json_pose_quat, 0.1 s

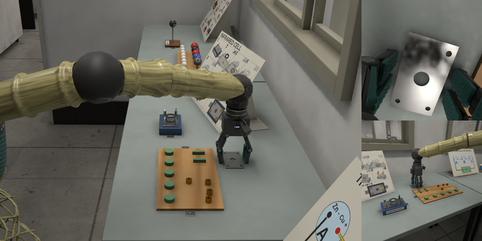R 925 -48 16, 0 0 -100, -100 2 0, 68. Camera 681 -1275 728, 6 90 -43, 100 -5 2
{"arm": {"position": [0.925, -0.048, 0.016], "rotation": [0.003, -0.698, 0.716, 0.000], "gripper": 0.068}}

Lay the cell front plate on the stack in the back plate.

{"arm": {"gripper": 0.050}}
